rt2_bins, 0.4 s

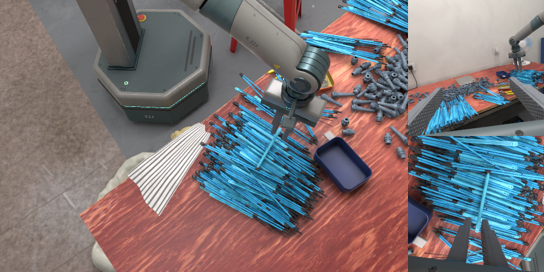R 573 -696 82, -10 2 -99, -91 39 10, 20. L 617 101 306, 39 -92 -7, -92 -40 0, 128. Camera 500 -1141 913, -13 45 -88, 99 10 -9

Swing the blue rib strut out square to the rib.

0 128 110 136 112 125 158 216 128 128 128 128 128 128 0
